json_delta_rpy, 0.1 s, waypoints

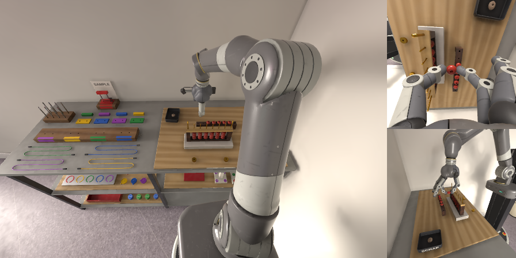R 625 9 211, 6 -1 -100, 99 -14 6, 22, tips 0 -24 176, 30 98 175, 0 21 178, -30 99 175. Base. Camera 17 144 774, 65 -10 -76, -15 -99 0

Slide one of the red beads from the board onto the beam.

{"arm": {"position": {"x": -41.1, "y": 28.7, "z": 4.9}, "rotation": {"roll": 0.0, "pitch": 0.5, "yaw": 0.5}, "grip": 0.05, "thumb": {"thumb_x": 0.0, "thumb_y": 7.3, "thumb_z": -2.1}, "index": {"index_x": 0.0, "index_y": -3.0, "index_z": 1.4}, "middle": {"middle_x": 0.0, "middle_y": -11.1, "middle_z": -3.2}, "ring": {"ring_x": 0.0, "ring_y": -1.0, "ring_z": 0.0}}}
